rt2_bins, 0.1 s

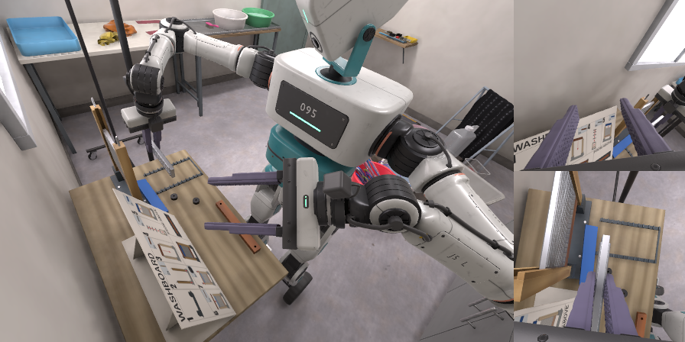R 405 -350 297, -2 -25 -97, -100 8 0, 13. L 479 67 499, 52 -77 -37, -56 -64 52, 62. Base. Camera 632 261 832, -55 -44 -71, -71 69 13

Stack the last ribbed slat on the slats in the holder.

0 132 114 140 128 128 128 254 128 128 128 128 128 128 132 128 128 128
